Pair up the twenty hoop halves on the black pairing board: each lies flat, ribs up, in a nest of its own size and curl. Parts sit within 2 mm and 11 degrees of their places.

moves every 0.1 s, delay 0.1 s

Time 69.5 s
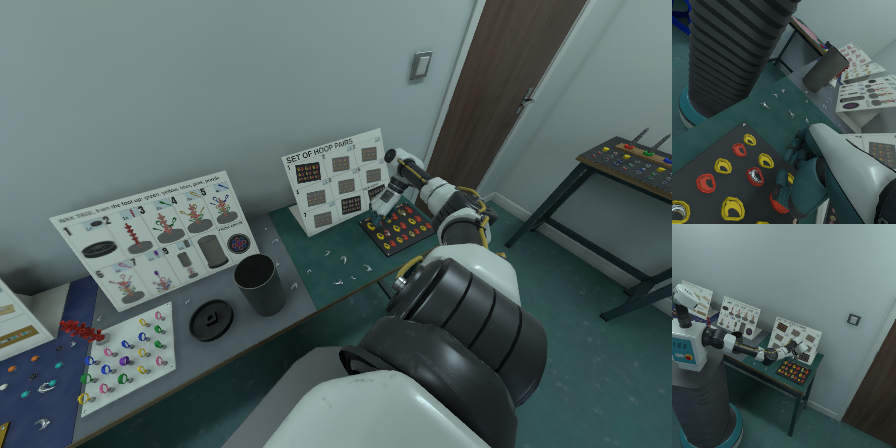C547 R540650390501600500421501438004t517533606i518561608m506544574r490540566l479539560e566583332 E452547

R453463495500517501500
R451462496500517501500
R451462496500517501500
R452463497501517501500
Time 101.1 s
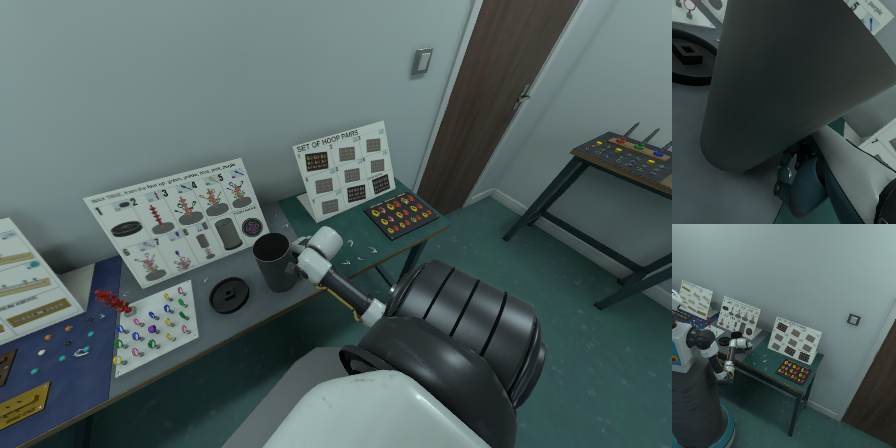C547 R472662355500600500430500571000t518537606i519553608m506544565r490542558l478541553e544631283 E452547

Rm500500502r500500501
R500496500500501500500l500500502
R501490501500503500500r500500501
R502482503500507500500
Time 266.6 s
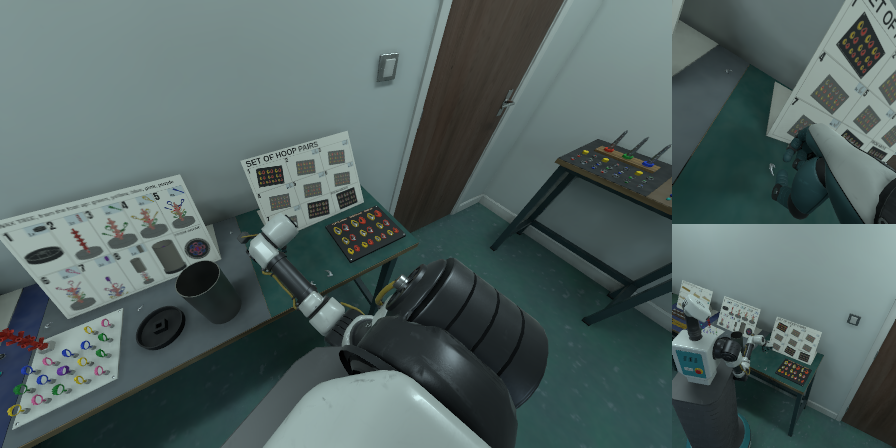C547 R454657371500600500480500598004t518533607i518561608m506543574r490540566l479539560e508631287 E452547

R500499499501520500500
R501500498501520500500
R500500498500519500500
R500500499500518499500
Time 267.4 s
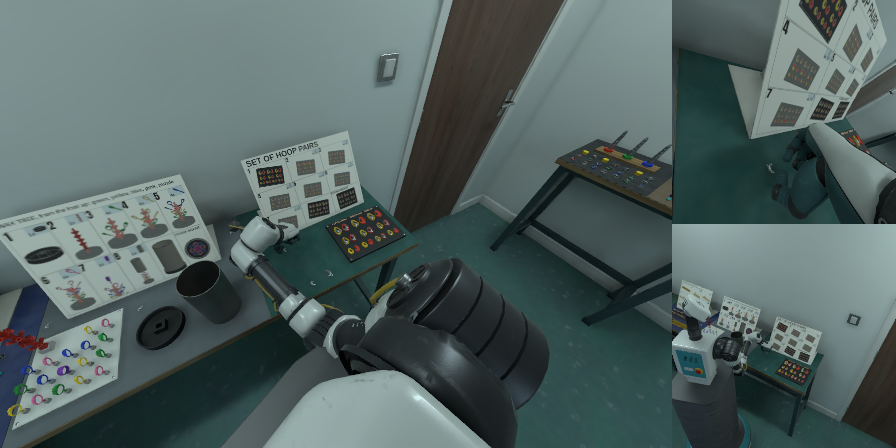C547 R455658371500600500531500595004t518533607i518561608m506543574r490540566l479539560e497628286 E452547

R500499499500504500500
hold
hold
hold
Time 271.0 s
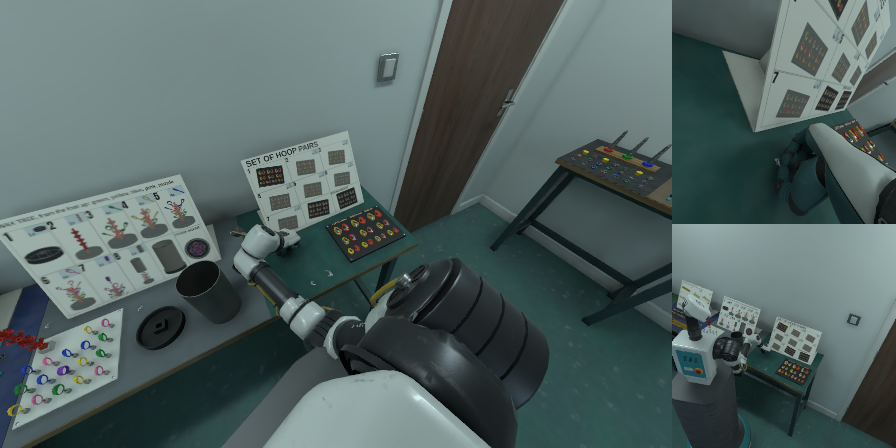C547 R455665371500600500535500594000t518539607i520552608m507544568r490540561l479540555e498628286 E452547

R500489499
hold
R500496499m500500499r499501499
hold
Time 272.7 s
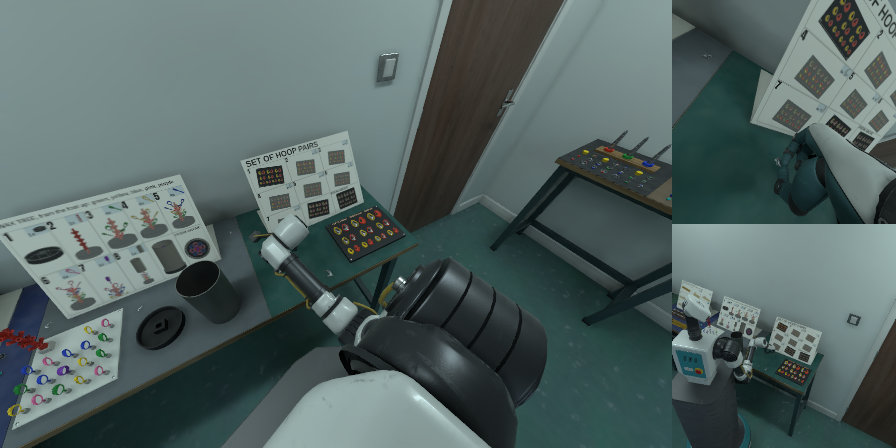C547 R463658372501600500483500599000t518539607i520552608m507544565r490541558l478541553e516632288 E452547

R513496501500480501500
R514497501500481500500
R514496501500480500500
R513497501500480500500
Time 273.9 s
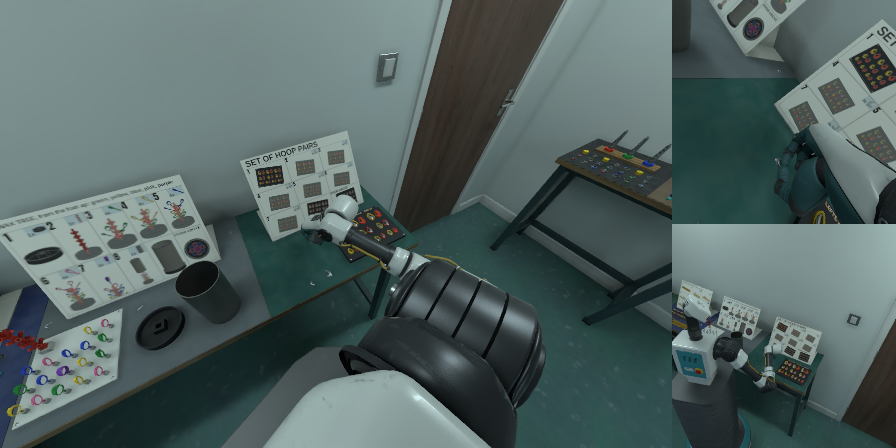C547 R481656374500600500414500551000t518539607i520552608m507544565r490541558l478541553e560614309 E452547

R516497502499480500500
R517497502500481500500
R518497502500481500500
R518497502500480500500
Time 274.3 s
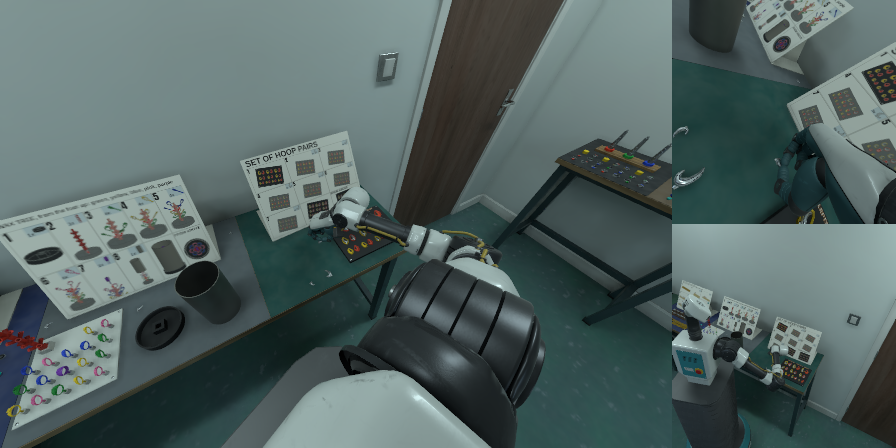C547 R487655375501600500404500529000t518539607i520552608m507544565r490541558l478541553e570601317 E452547

R518497502499480500500
R519497502499480500500
R520496503499481500500
R521496503500481500500
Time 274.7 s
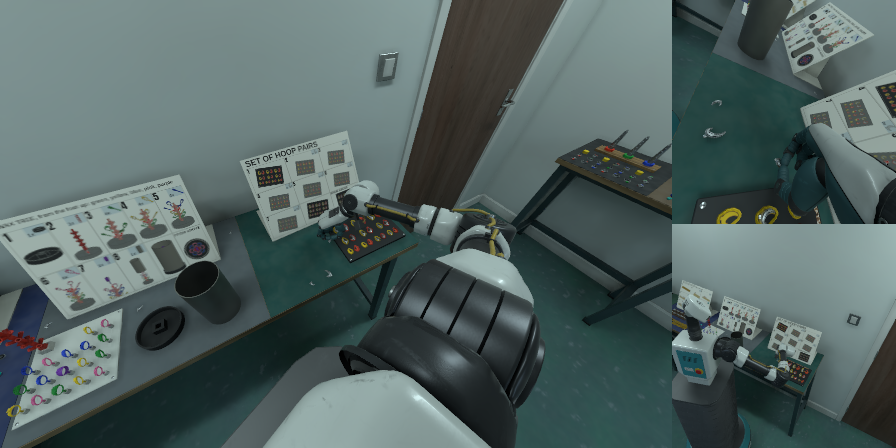C547 R496655376501600500400501498000t518539607i520552608m507544565r490541558l478541553e573589323 E452547

R522496502500480500500
R523496502500480500500
R524496503500480500500
R526496503500480500500
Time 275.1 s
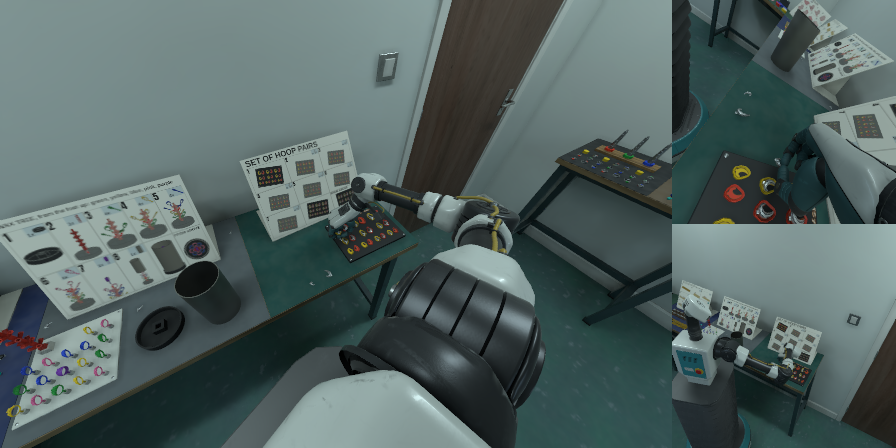C547 R505654378500600500404500471000t518539607i520552608m507544565r490541558l478541553e573584326 E452547

R528496503499480500500
R530497503499481500500
R533498504500481499500
R534500504500482499500
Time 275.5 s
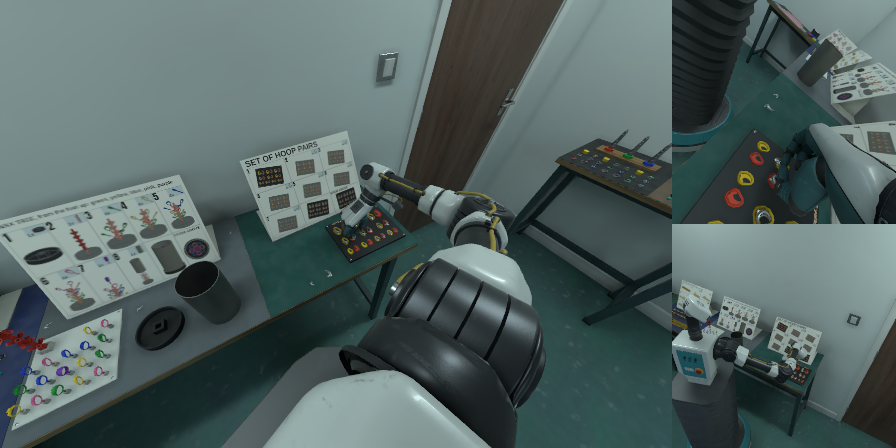C547 R517653380499600500416499446000t518539607i520552608m507544565r490541558l478541553e571583328 E452547

R530504503500486499500
R523508502500489499500
R514507501500493499500
R507505500500496500500
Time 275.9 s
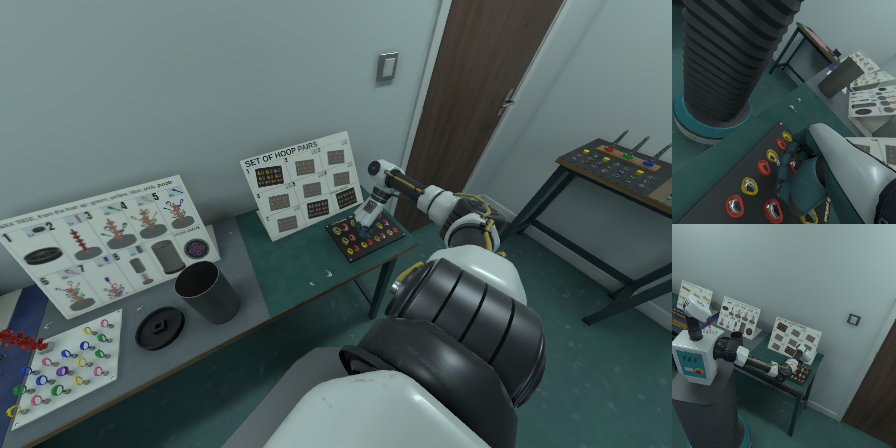C547 R528656381500600500427500431000t518539607i520552608m507544565r490541558l478541553e569586329 E452547

hold
R500500498500499499500
hold
hold
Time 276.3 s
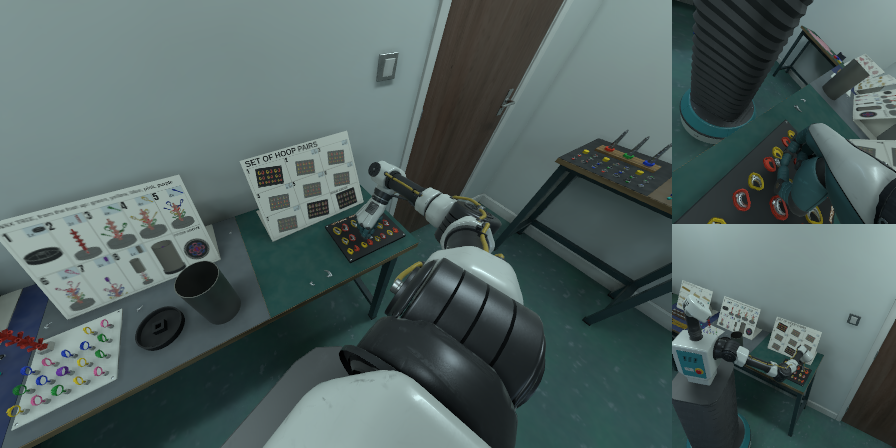C547 R529657381500600500429500429000t518539607i520552608m507544565r490541558l478541553e567588329 E452547

hold
R500503497
R500508495
R500510495500499501500
R500508496
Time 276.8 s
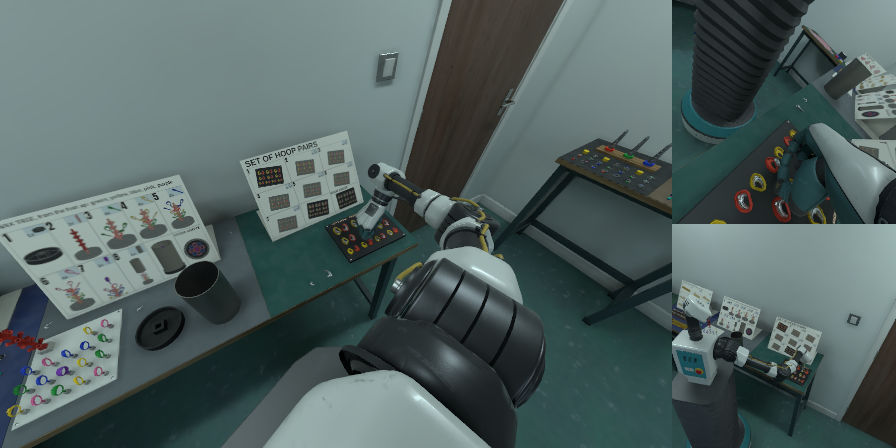C547 R529659381501600500429500429000t518539607i520552608m507544565r490541558l478541553e567589328 E452547

R500506497
R500504498
hold
R499500498
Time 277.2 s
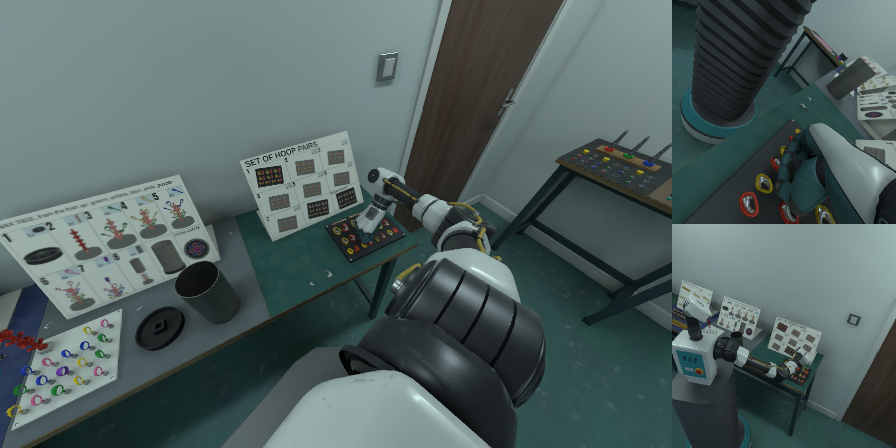C547 R529662380500600500430500429000t518539607i520552608m507544565r490541558l478541553e566591327 E452547

hold
hold
Rt501503499
Rt500501499i500499499
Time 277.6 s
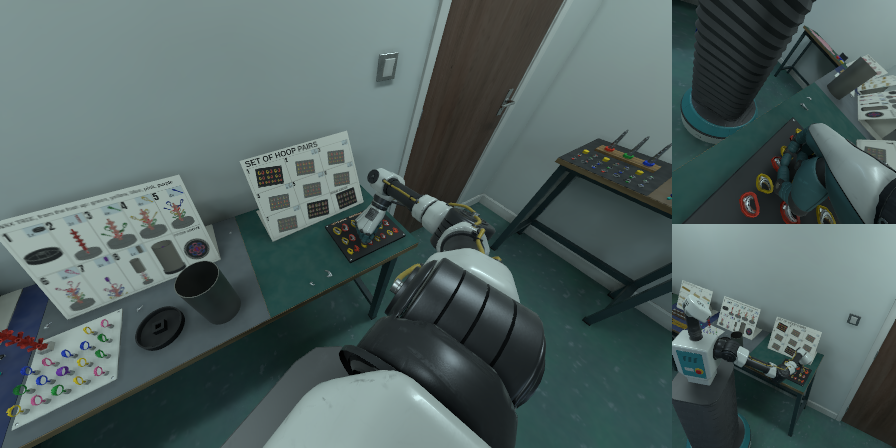C547 R529663380500600500430500429000t518539607i520552608m507544565r490541558l478541553e565591327 E452547

Rt500499500i500501500
Rt500497500i500503500
Rt500494500i500506500
Rt500491501i499510500m500499504r500499503l500500502
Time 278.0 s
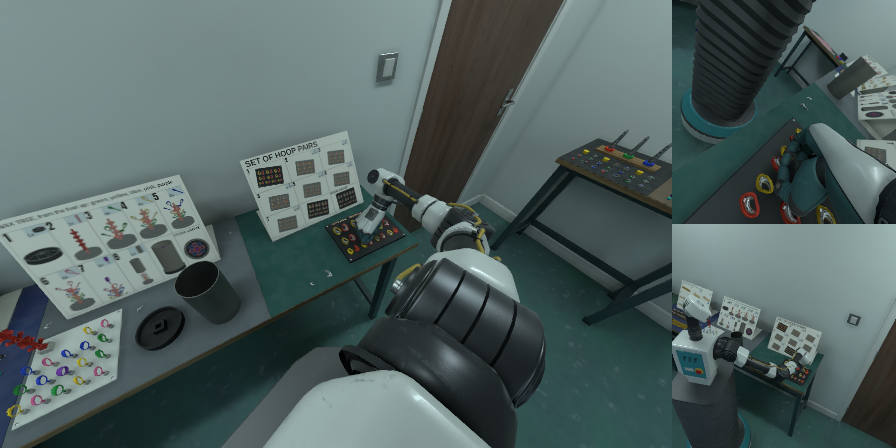C547 R529663380500600500430500429000t518539607i520552608m507544565r490541558l478541553e566591327 E452547

Rt500491502i498510501m500500506r501498503l500500503
Rt500495500i498508500m500500506r500499506l500499503
Rt500501499m500500505
Rt500504499i499503501l500500502
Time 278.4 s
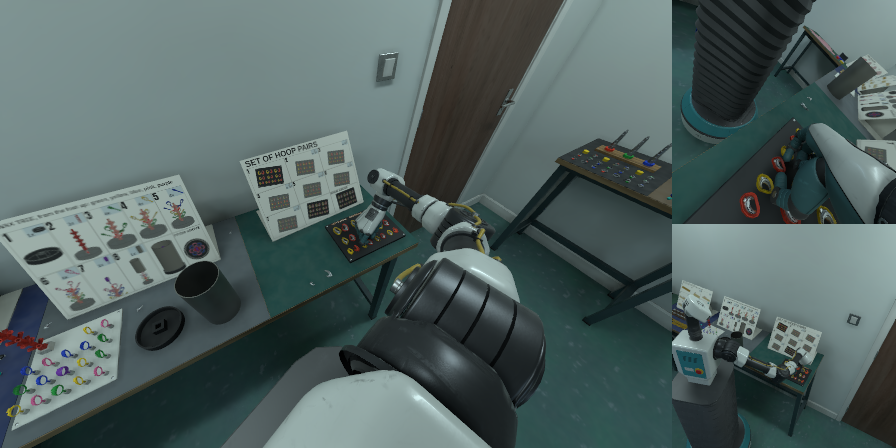C547 R529663380500600500430500429008t518530608i519561607m507544570r490540561l478541555e566591327 E452547

Rr500500502l500500502
Ri499500501m500500501r500500502
Ri499499501
Ri500498501l501500501
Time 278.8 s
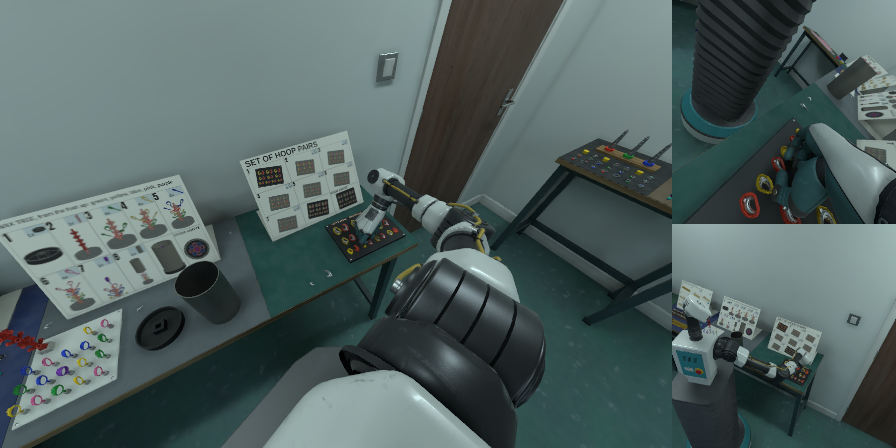C547 R529663380499600500430500429006t518533607i518564608m507543574r490540566l478540558e565591327 E452547

hold
R500497499t499492500i498506500
R500495500i498508499l500499501
R500491499i499506499
R499487499i500501500
R497482499501502500500i500498500
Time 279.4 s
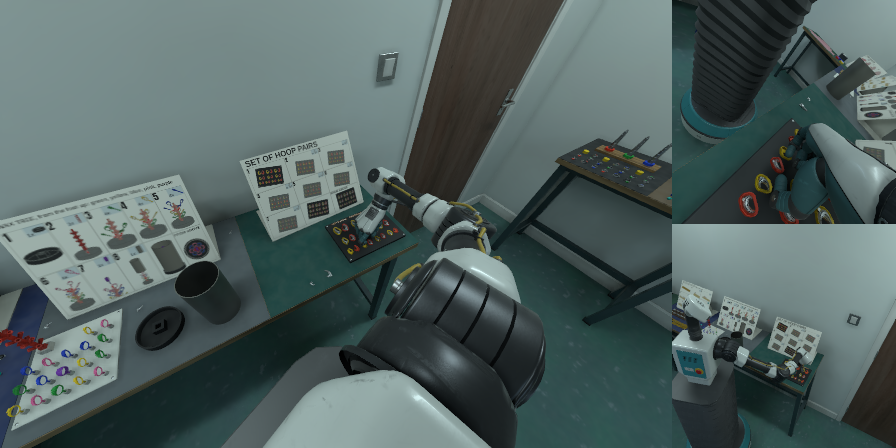C547 R529661380499600500430499429016t517526607i517570608m507544574r490540566l478539559e566590327 E452547

R492478498501506500500
R482474498501510500500l501500500
R470470498501514501500
R460468498501517501500
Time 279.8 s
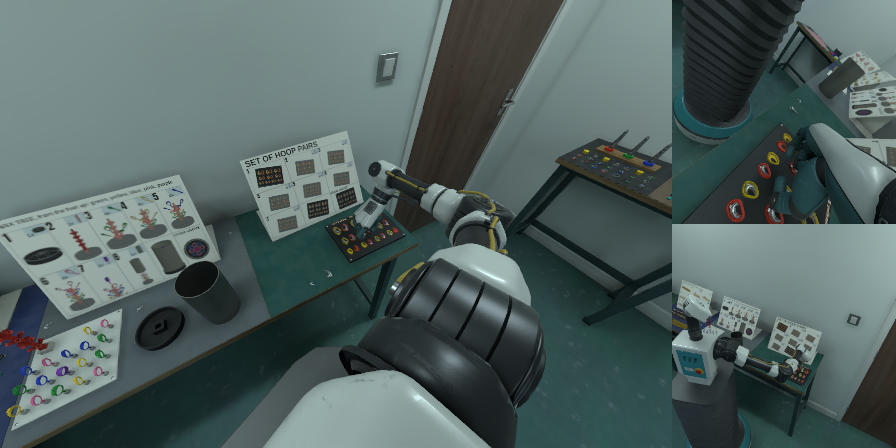C547 R526653380500600501425501434016t517525607i517569608m507544574r490540566l478539559e571582328 E452547

R455466497501519501500
R453467497501520501500
R454468498501520502500
R456470498501518502500
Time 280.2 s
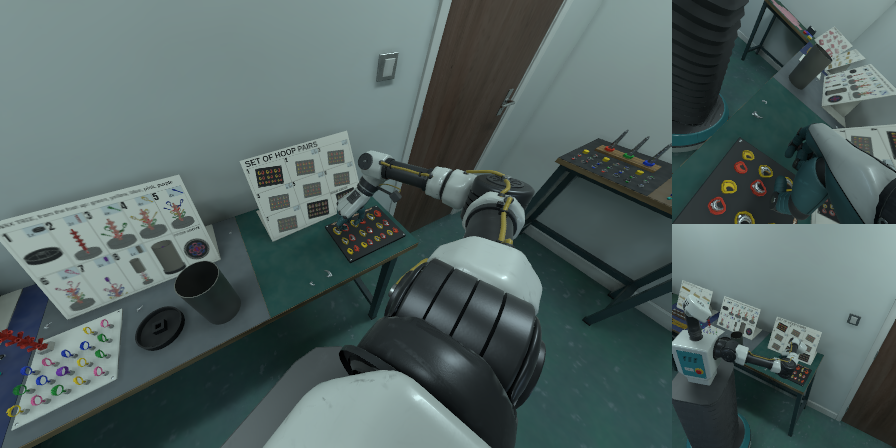C547 R512643380500600502413501452016t517525607i517568608m507544574r490540566l479539559e575570331 E452547

R458471499502517501500
R462474499502515501500
R467478499501513501500
R474482499501511501500
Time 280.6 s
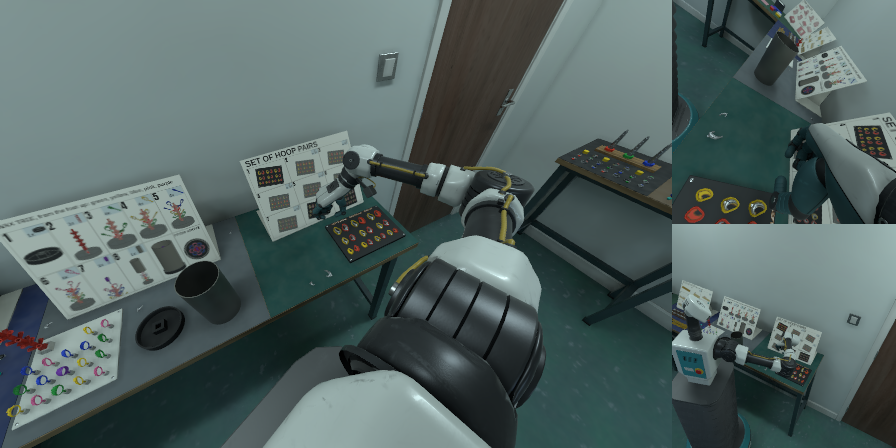C547 R495631379500600504403501475016t517525607i517568608m507544574r490540566l479539559e573571331 E452547

R480486499501508501500
R487490499501505500500
hold
R498498499500501500500
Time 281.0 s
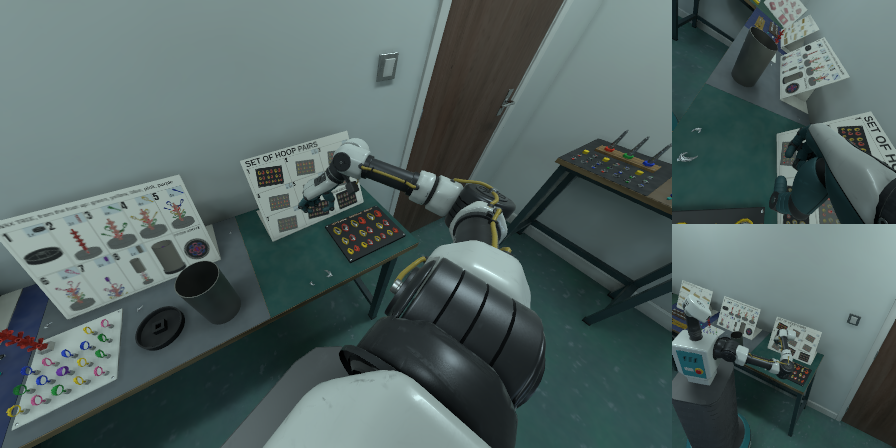C547 R485625379499600505401500488016t517525607i517568608m507544574r490540566l479539559e570579331 E452547

hold
hold
hold
B501501505
B504503513
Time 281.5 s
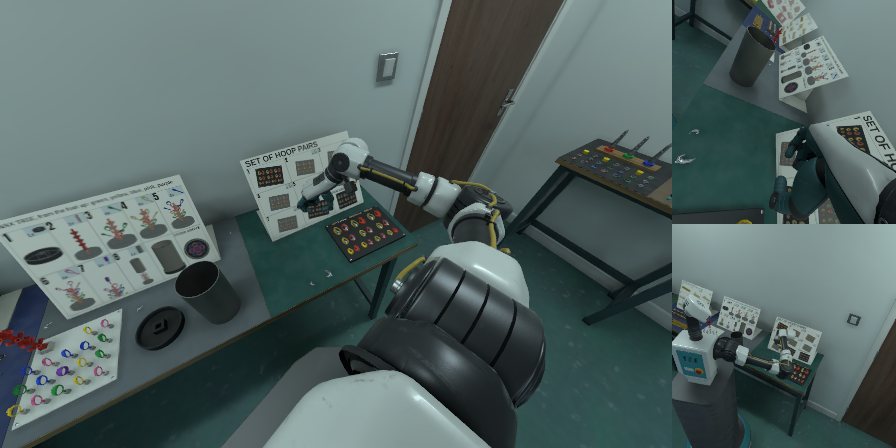C547 R484624379499600505401500490016t517525607i517568608m507544574r490540566l479539559e570580331 E452547

B506506523
B508508533
B511510542
B513512549
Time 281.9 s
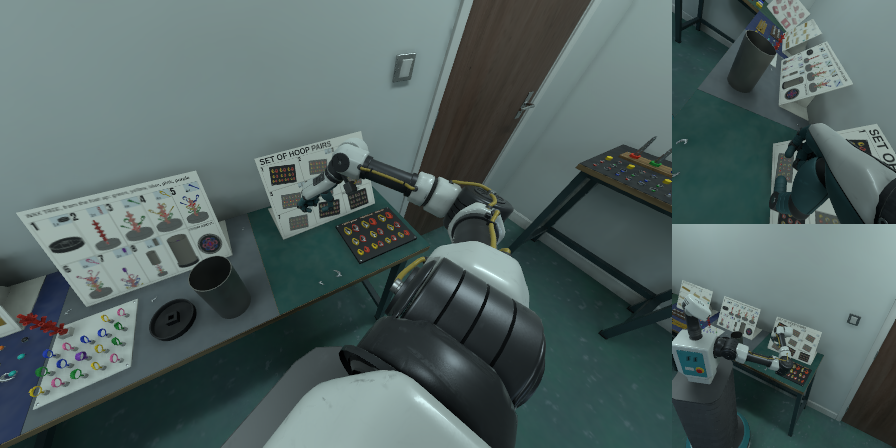C547 R484624379499600505401500490016t517525607i517568608m507544574r490540566l479539559e569579331 E452547

B515514557
B516516564
B518517569
B519518573
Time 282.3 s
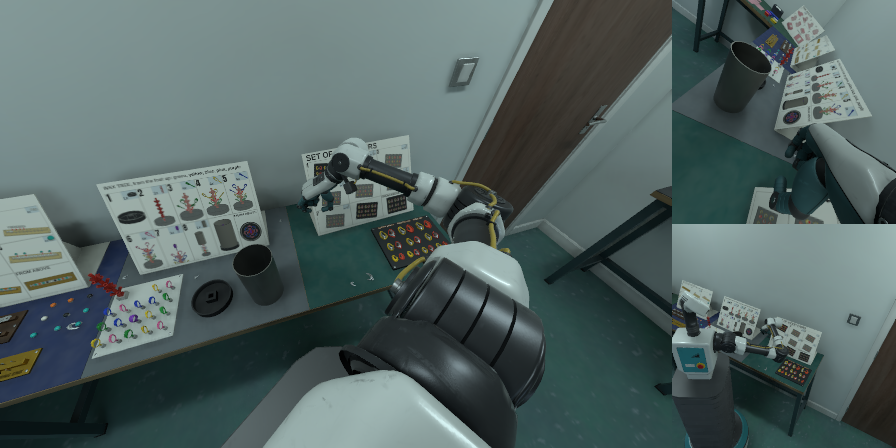C547 R484624379499600505401500490016t517525607i517568608m507544574r490540566l479539559e569580331 E452547

B519519577
B520520580
B520520582
B520521582
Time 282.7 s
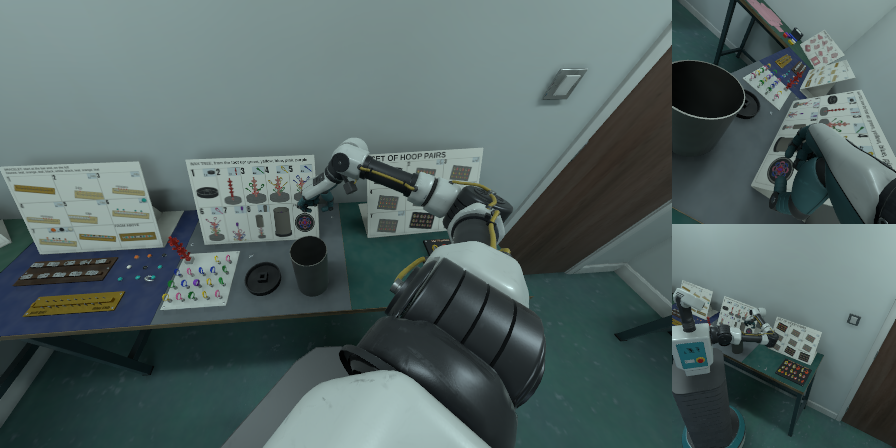C547 R484624379499600505401500490016t517525607i517568608m507544574r490540566l479539559e569580331 E452547

B520521580
B520519577
B519518574
B517517570
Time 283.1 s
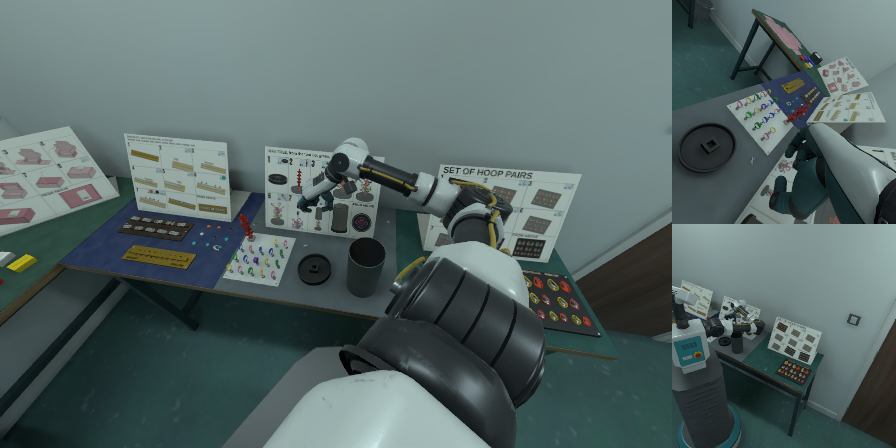C547 R484624379500600505401500490016t517525607i517568608m507544574r490540566l479539559e570580331 E452547

B516516564
B514514557
B512512548
B511510541
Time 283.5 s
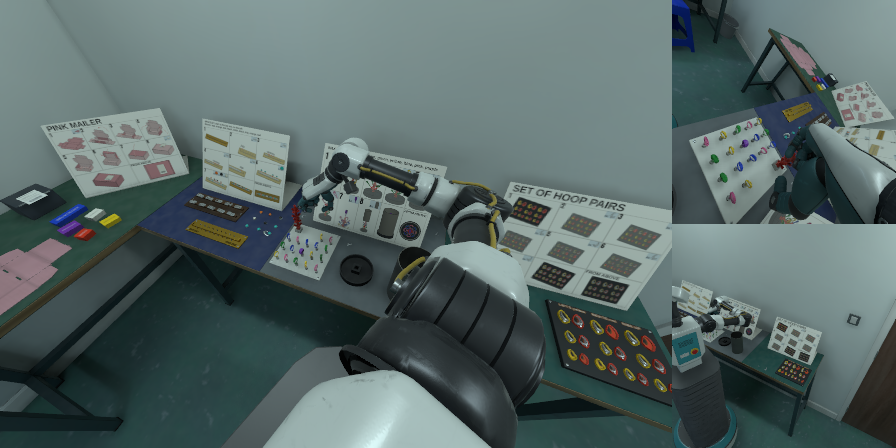C547 R485624379500600505401500490016t517525607i517568608m507544574r490540566l479539559e570579331 E452547

B509507532
B506505523
B503503513
hold
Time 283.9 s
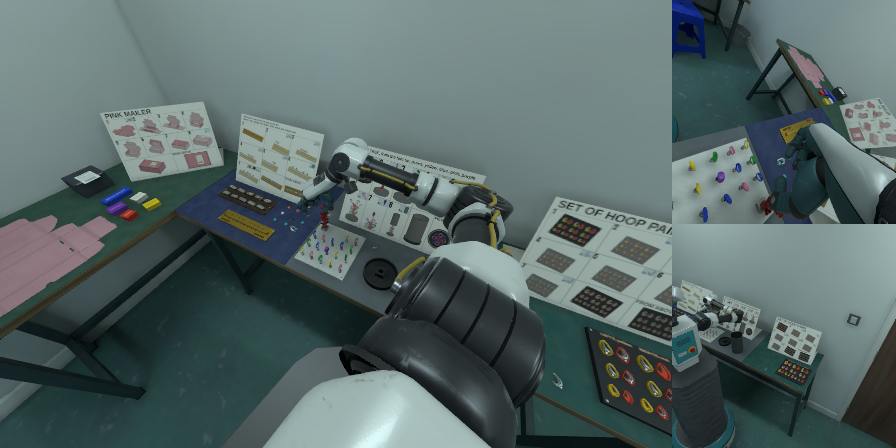C547 R485624379500600505401500490016t517525607i517568608m507544574r490540566l479539559e571579331 E452547

hold
hold
hold
hold
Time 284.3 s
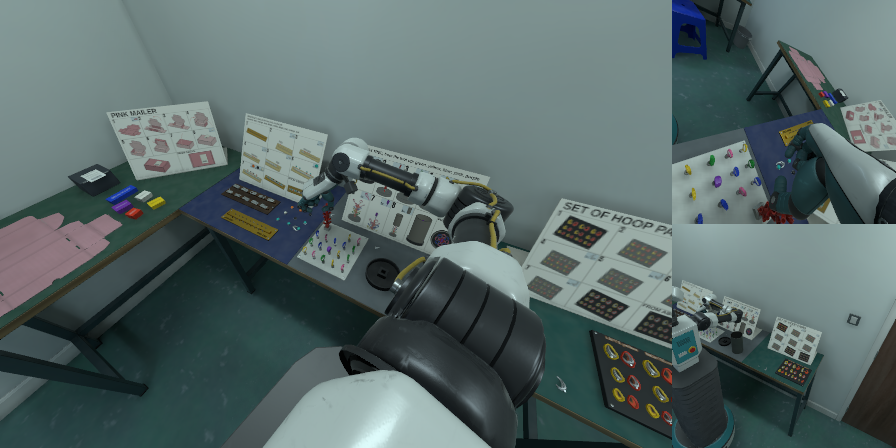C547 R484624379499600505401500490016t517525607i517568608m507544574r490540566l479539559e570579331 E452547

R496497501500503500500
R495495502501506500500
R492493504501510500500
R491491505501513500500
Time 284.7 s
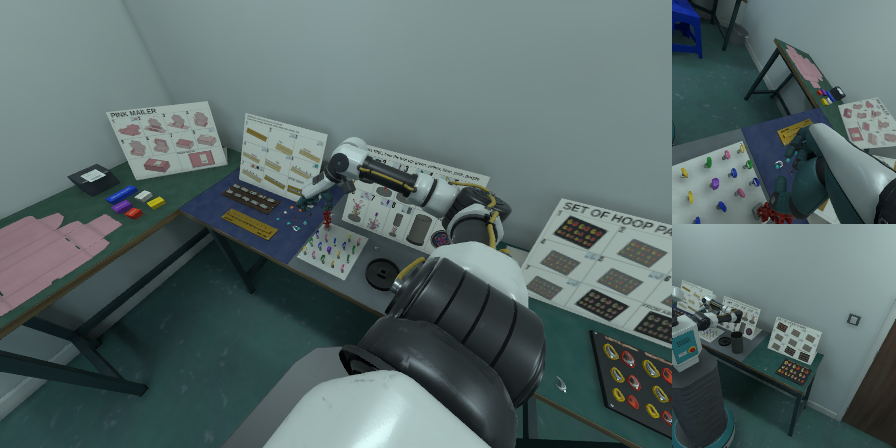C547 R483624380499600506400500493016t517525607i517568608m507544574r490540566l479539559e569580331 E452547

R487489507501517500500
R486488509502519499500
R484488510502520500500
R483490510502520500500
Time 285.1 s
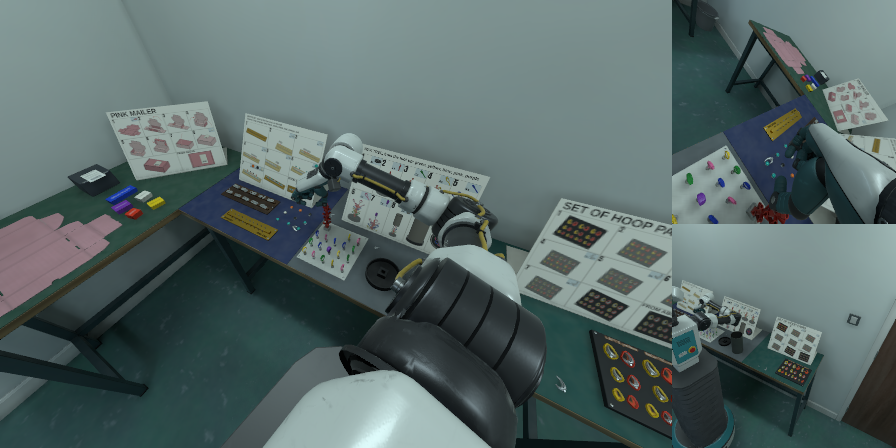C547 R479620383501600507401500515016t517525607i517568608m507544574r490540566l479539559e564588330 E452547

R483494510502520499500
R483499511502521499500
R483505510502521499500
R485510509502520499500
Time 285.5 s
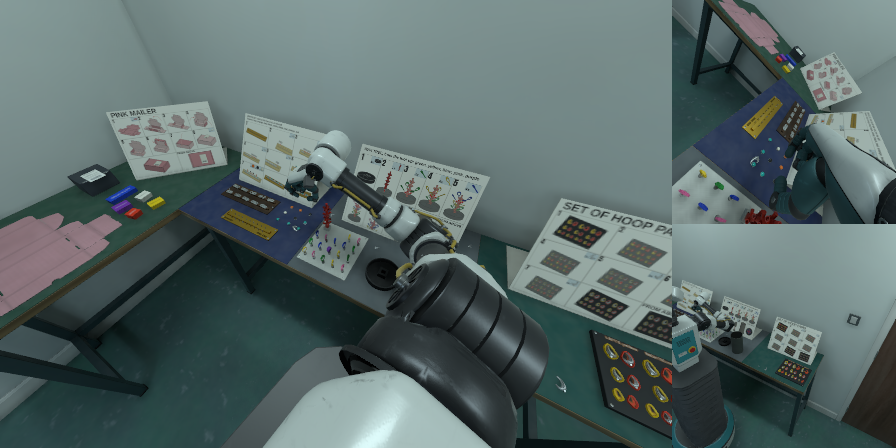C547 R473618388503600508410500543016t517525607i517568608m507544574r490540566l479539559e549603328 E452547

R486513508501520498500
R488514507501520498500
R489515506502520498500
R491517506502520498500
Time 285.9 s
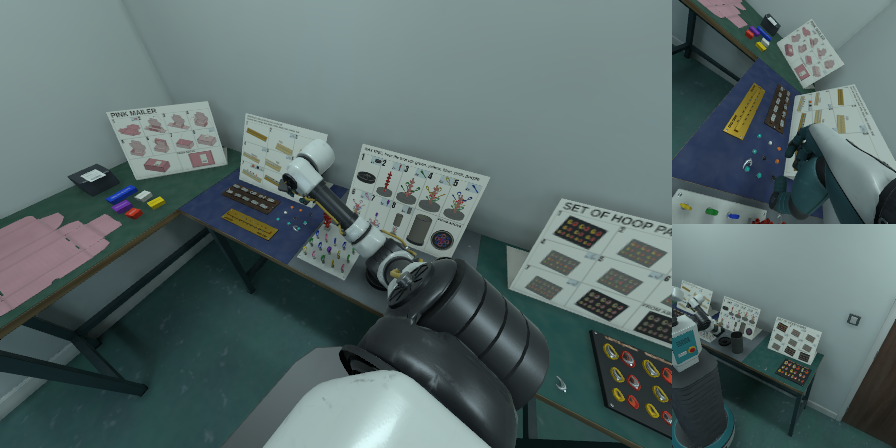C547 R468623392507599508425500567016t517525607i517568608m507544574r490540566l479539559e530614322 E452547

R491518505502520498500
R492518505502520498500
R492518505502520498500
R492518505501520498500
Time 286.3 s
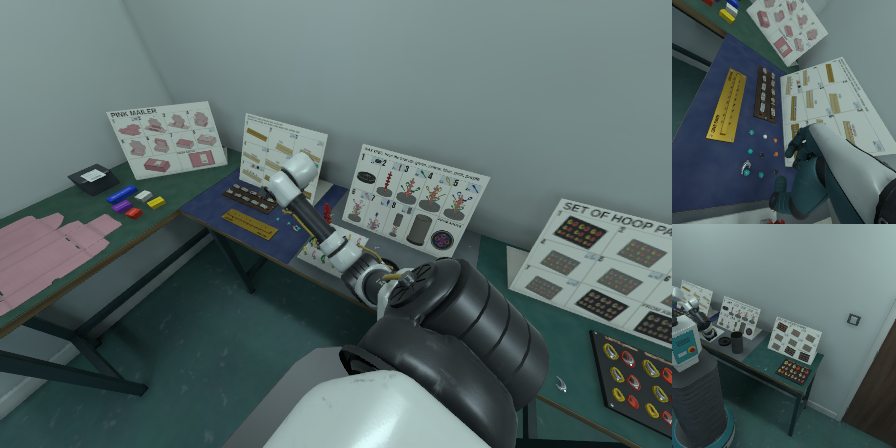C547 R464630395511599507447500585016t517525607i517568608m507544574r490540566l479539559e516619316 E452547

R493519504501520498500
R494518503501520498500
R495519503501520498500
R494518503501520498500
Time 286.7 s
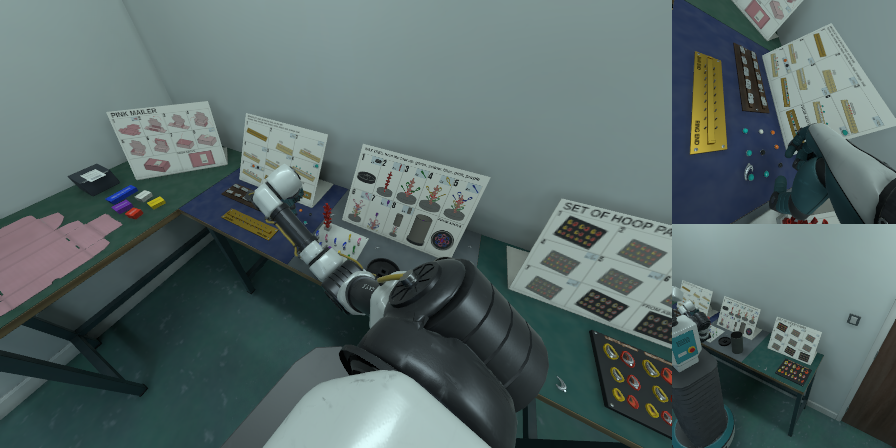C547 R462638397515599504473500596016t517525607i517568608m507544574r490540566l479539559e505619311 E452547

R495519502501520498500
R496518502501520498500
R497519501500521498500
R497518501500520498500
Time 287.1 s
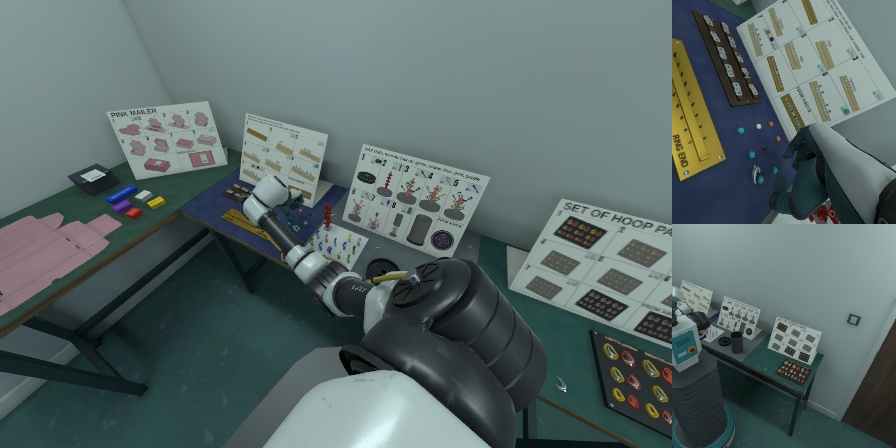C547 R460646398518598500501500600016t517525607i517568608m507544574r490540566l479539559e496617310 E452547

R498518501500519498500
R499516500500518499500
R499513499500515499500
R500510499500511499500
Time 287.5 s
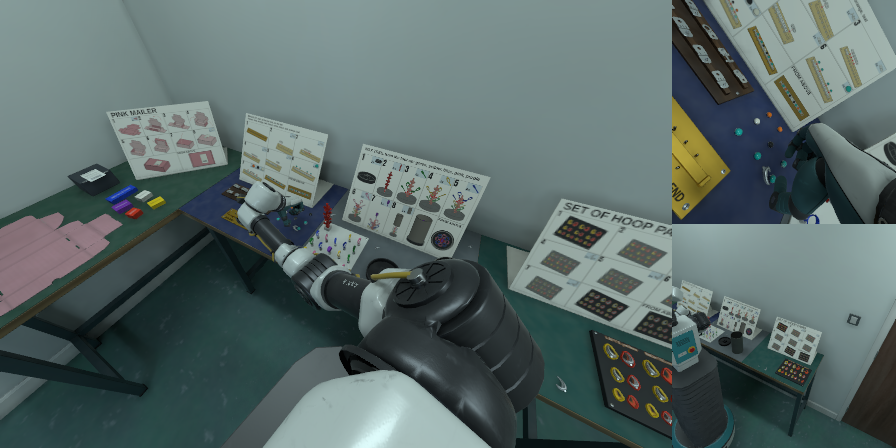C547 R459654399519598494528500596016t517525607i517568608m507544574r490540566l479539559e489612312 E452547

R500506499500507499500
R500502499500504500500
hold
hold
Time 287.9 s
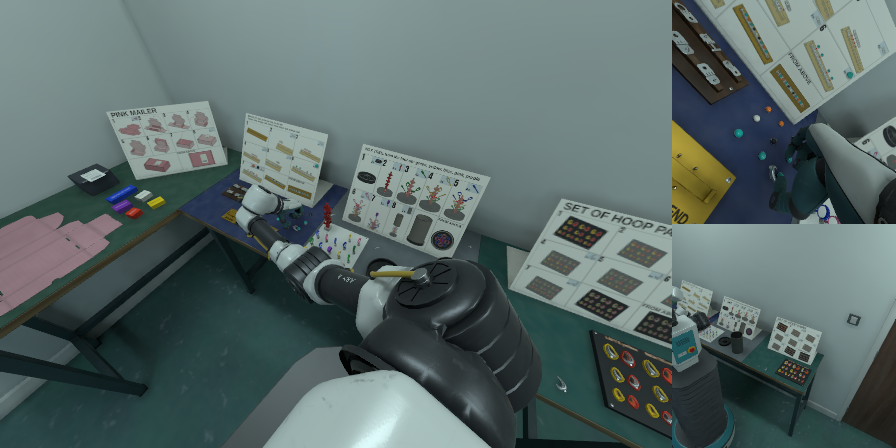C547 R459658399519598491539500592016t517525607i517568608m507544574r490540566l479539559e486608314 E452547

hold
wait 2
R503505498
R506511497501501500500
R507514496
